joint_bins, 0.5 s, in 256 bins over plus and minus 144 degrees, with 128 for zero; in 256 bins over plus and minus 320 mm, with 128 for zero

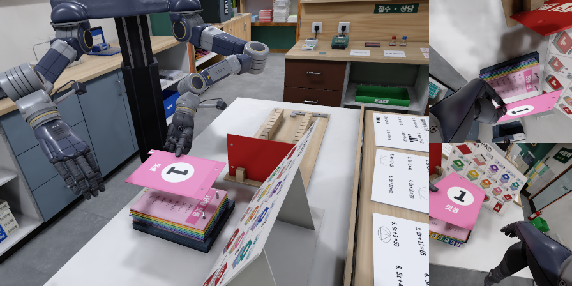R joints 19 75 -48 43 62 -71 -23, 710 -160 188, 0 0 -100, 81 58 0, 96, tips 15 -12 123, 21 106 124, 4 106 125, -13 107 122, -28 104 102. L joints 40 71 -98 94 40 -41 -125, 617 60 146, 92 -39 -6, 13 15 98, 0, tips 15 -40 124, 17 -51 125, 7 -45 63, -10 -43 56, -22 -42 51. Torso joints 574. Base. Camera 1318 5 562, -85 19 -48, 25 97 -6

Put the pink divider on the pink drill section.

128 128 128 128 128 128 128 255 128 128 128 128 128 128 128 128 128 128 128 128 128 128 128 128 126 127 126 125 130 128 0 129 128 128 128 128 128 128 128 128 128 128 128 128 128 128 128 128 128 128
